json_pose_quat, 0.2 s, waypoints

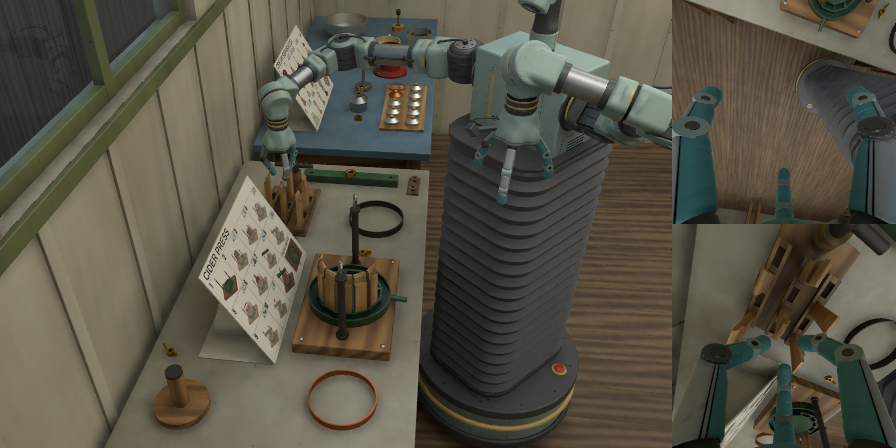R 480 -504 905, 0 1 -100, -67 74 1, 36, tips 0 -26 146, 22 13 146, -22 13 146. L 398 230 1212, 0 0 -100, 0 -100 0, 142, tips 0 82 147, 71 -41 147, -71 -41 147. Base. Camera 1344 901 1926, -48 -64 -60, -79 62 -2
{"right": {"position": [0.480, -0.504, 0.905], "rotation": [0.000, -0.358, 0.934, 0.003], "gripper": 0.036, "thumb": [0.000, -0.026, 0.146], "index": [0.022, 0.013, 0.146], "middle": [-0.022, 0.013, 0.146]}, "left": {"position": [0.398, 0.230, 1.212], "rotation": [0.000, -1.000, 0.000, 0.001], "gripper": 0.142, "thumb": [0.000, 0.082, 0.147], "index": [0.071, -0.041, 0.147], "middle": [-0.071, -0.041, 0.147]}, "base": [0.000, 0.000, 0.000]}

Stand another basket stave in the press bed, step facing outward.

{"right": {"position": [0.480, -0.512, 0.882], "rotation": [0.002, -0.359, 0.933, 0.002], "gripper": 0.035, "thumb": [0.000, -0.026, 0.147], "index": [0.023, 0.013, 0.146]}, "left": {"position": [0.398, 0.230, 1.211]}}
